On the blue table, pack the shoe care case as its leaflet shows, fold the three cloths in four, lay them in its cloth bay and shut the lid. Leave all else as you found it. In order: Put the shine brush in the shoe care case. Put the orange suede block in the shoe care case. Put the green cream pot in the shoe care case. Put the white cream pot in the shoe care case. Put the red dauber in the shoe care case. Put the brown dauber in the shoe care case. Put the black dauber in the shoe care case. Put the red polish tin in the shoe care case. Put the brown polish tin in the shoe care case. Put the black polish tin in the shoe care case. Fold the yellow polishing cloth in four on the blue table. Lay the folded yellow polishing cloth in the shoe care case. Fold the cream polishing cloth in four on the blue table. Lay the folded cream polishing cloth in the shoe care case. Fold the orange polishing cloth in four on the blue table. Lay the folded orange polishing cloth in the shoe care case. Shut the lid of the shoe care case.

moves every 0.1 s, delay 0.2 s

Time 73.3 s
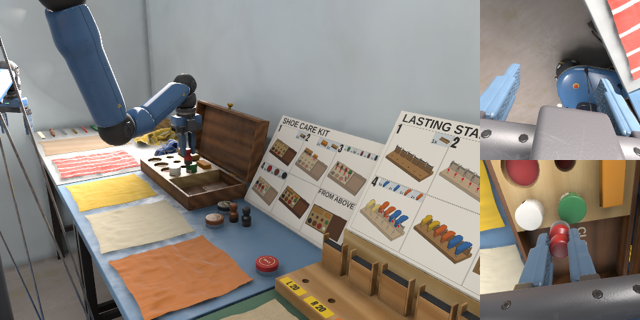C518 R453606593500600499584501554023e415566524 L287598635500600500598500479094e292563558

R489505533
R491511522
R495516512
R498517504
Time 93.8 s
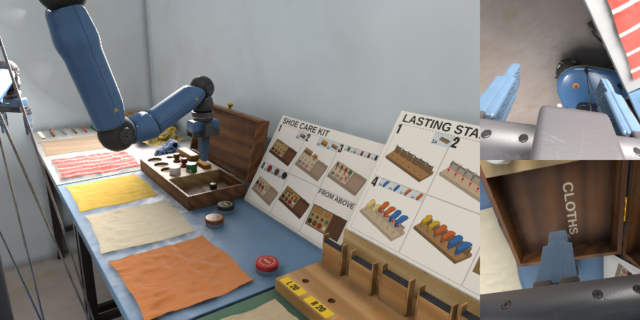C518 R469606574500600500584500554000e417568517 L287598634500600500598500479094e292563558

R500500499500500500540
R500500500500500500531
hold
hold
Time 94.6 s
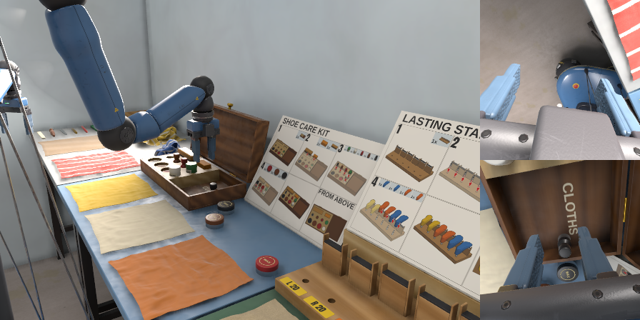C518 R469606574500600500584500554044e417568517 L287598635500600500598500479094e292563558

R511510481
R512514479
R511518481
R509522484
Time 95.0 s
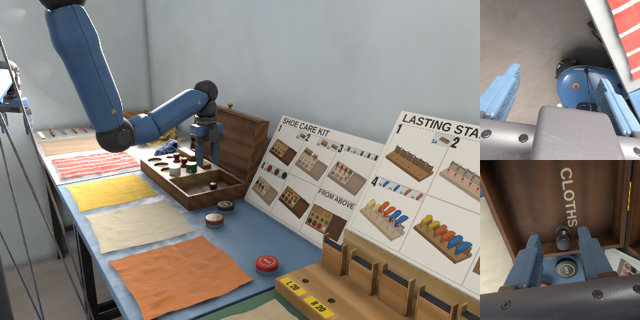C518 R473609568499600500584500554044e417568514 L287598635500600500598500479094e292563558

R506524488
R504524492
R502521496
R501517498
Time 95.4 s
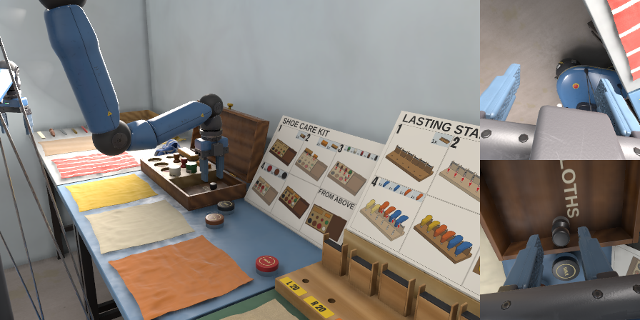C518 R476619561499600500584500554044e415569511 L287598635500600500598500479094e292563558

R500514500500500499500
R500511500
R500506500
hold
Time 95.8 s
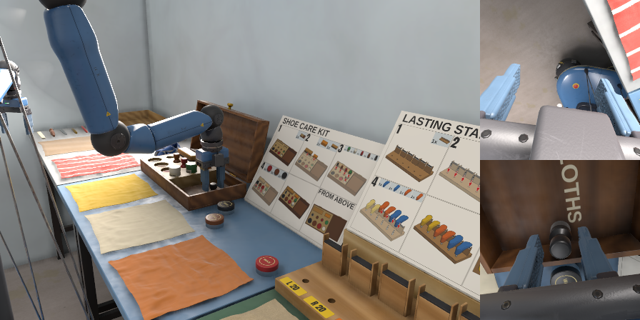C518 R476627561500600500584500554044e415570510 L287598635500600500598500479094e292563558

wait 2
R500499500500500500460
R500500500500500500460
R500500500500500500460
R500500500500500500460
R500499500500500500473
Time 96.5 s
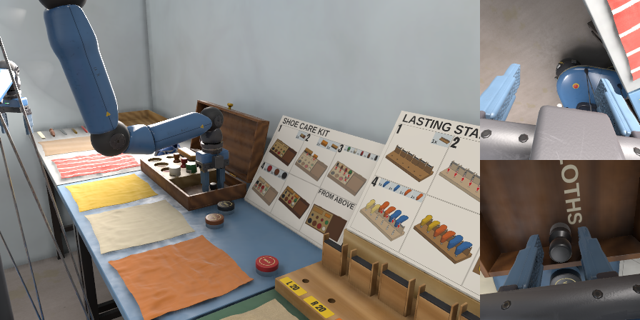C518 R476628561500600500584500554042e415570510 L287598635500600500598500479094e292563558

hold
hold
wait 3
R499492500
R499484500
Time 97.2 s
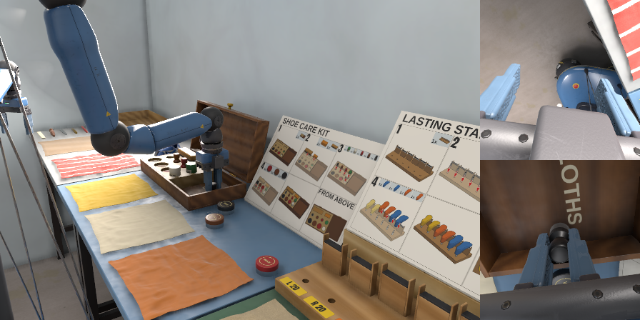C518 R476628561500600500584500554023e415570510 L287598635500600500598500479094e292563558

R499478502
R498475504
R495476508
R491479513
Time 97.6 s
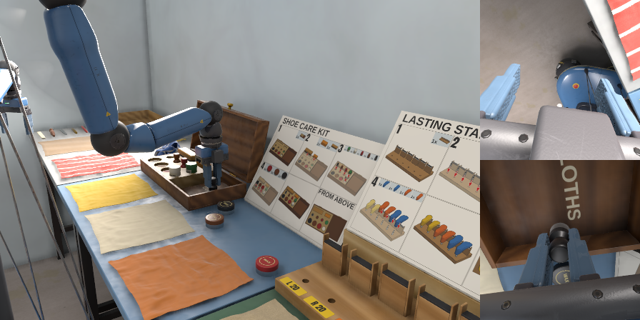C518 R476622561500600500584500554023e415569510 L287598635500600500598500479094e292563558

R489483517
R489486519
R489490519
R490493517
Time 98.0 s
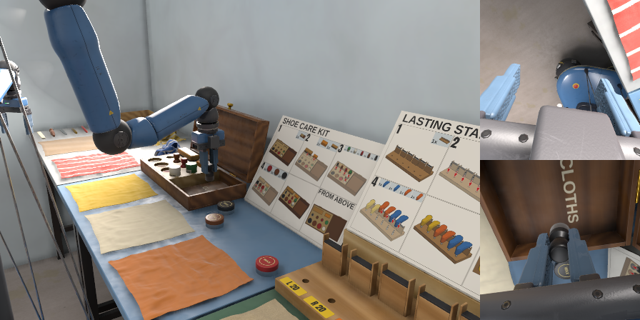C518 R473612567500600500584500554023e415569513 L287598635500600500598500479094e292563558

R494497510
R498499503
hold
hold
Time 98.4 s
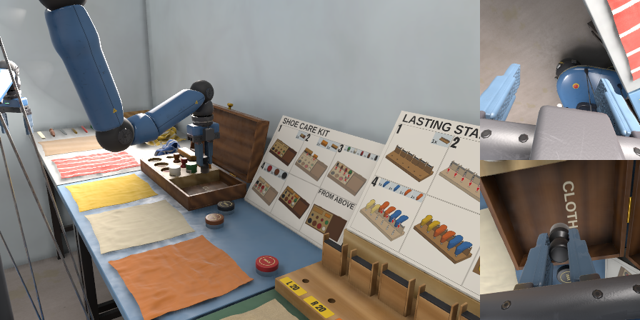C518 R469609573500600500584500554023e416568516 L287598635500600500598500479094e292563558

R495498508
R489496517
R485495524
R483495528
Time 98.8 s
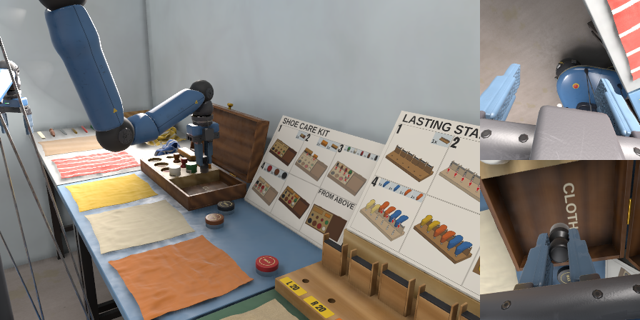C518 R468609575500600500584500554023e416568517 L287598634500600500598500479094e292563558

R482496530
R482498531
R482499530
R482499530
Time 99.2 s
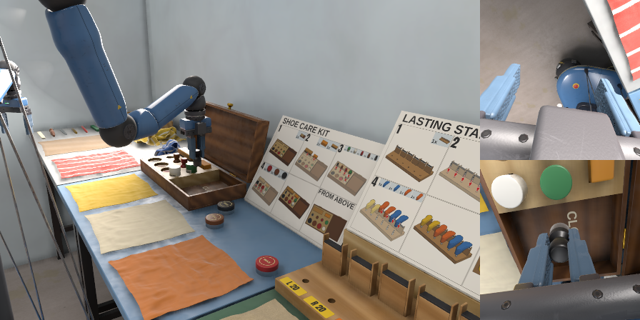C518 R461607587500600500584500554023e417567523 L287598635500600500598500479094e292563558

R481500531
R481500531
R482499531
R482499530
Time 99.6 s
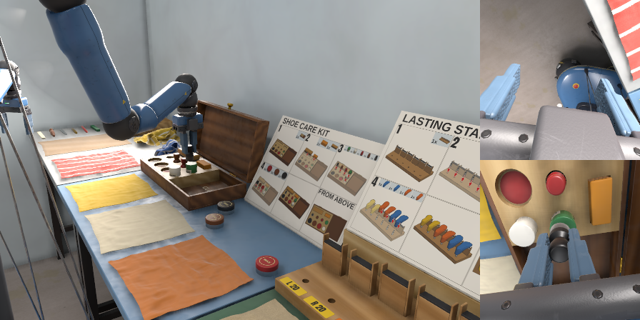C518 R453607600500600500584500554023e417564531 L287598635500600500598500479094e292563558

R482499530
R481499531
R481499531
R482500531
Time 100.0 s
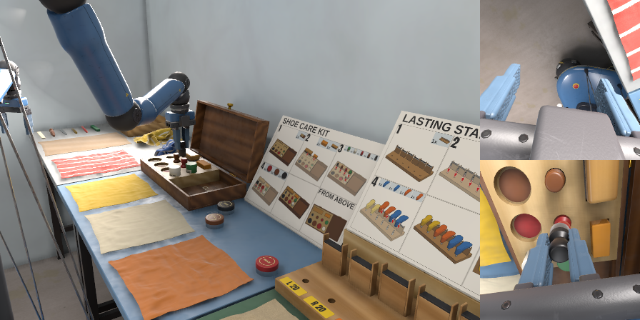C518 R445607614500600500584500554023e416560540 L287598635500600500598500479094e292563558

R482500531
R482500530
R483503528
R485507526
